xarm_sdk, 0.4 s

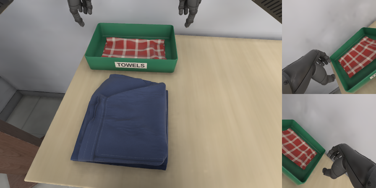R 625 -145 208, 19 0 -98, 97 13 18, 43, tips 15 18 124, 21 76 126, 4 76 125, -13 76 122, -28 78 109. L 635 189 206, 18 0 -98, -97 19 -18, 44, tips 14 -18 124, 21 -76 125, 4 -76 125, -13 -77 122, -27 -79 110. Base. Head 0 46. Camera 160 0 444, 56 0 -83, 0 -100 0
right.set_servo_cartesian([625.2, -144.9, 208.4, 169.4, 1.6, 97.1])
right.set_gripper_position(380)
right.move_thumb(15.2, 18.3, 124.4)
right.move_index(21.1, 76.1, 125.6)
right.move_middle(3.7, 76.1, 125.3)
right.move_ring(-12.6, 76.5, 121.6)
right.move_little(-28.0, 78.4, 109.2)
left.set_servo_cartesian([634.7, 189.5, 205.5, -169.8, 1.8, -100.8])
left.set_gripper_position(386)
left.move_thumb(14.5, -17.8, 124.4)
left.move_index(21.0, -76.3, 125.1)
left.move_middle(4.1, -76.3, 125.0)
left.move_ring(-12.6, -76.9, 121.6)
left.move_little(-27.3, -79.0, 109.6)
base.move(0.0, 0.0, 0.0)
head.move(0.1, 45.8)

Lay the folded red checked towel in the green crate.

right.set_servo_cartesian([564.8, -172.5, 236.3, 167.7, 1.9, 97.5])
right.set_gripper_position(470)
right.move_thumb(14.9, 14.3, 124.5)
right.move_index(21.1, 79.3, 125.6)
right.move_middle(3.6, 79.5, 125.4)
right.move_ring(-12.6, 79.8, 121.6)
right.move_little(-27.4, 81.9, 109.3)
left.set_servo_cartesian([570.6, 194.6, 233.3, -168.2, 2.0, -99.3])
left.set_gripper_position(484)
left.move_thumb(15.1, -13.3, 124.4)
left.move_index(21.0, -80.8, 125.1)
left.move_middle(4.1, -80.9, 125.1)
left.move_ring(-12.6, -81.4, 121.6)
left.move_little(-27.4, -82.7, 108.7)
base.move(-0.2, -0.1, 0.0)
